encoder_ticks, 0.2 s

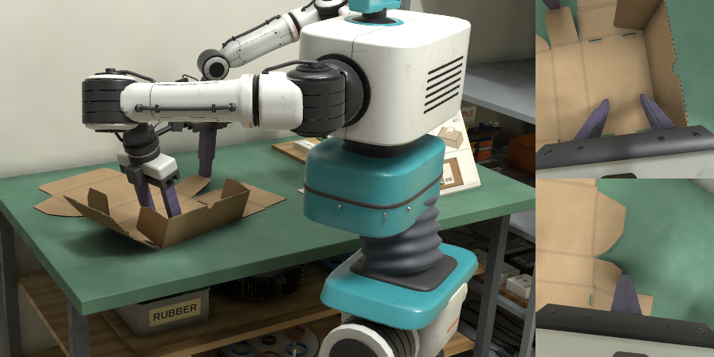R joints 98 29 -121 81 98 -63 60, 548 -194 39, 8 -3 -100, -19 -98 1, 0. L joints 86 29 -107 88 100 -58 -46, 470 59 18, -5 -30 -95, -98 18 0, 69. Torso joints 384. Base. Camera -509 1312 707, 48 -81 -35, -85 -52 4
3167,2375,672,2968,3159,1330,2734,0,3024,2377,830,3053,3188,1391,1527,69,384,0,0,2048

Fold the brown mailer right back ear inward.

3174,2359,688,2963,3173,1319,2737,0,3012,2373,827,3044,3186,1398,1515,69,384,0,0,2048
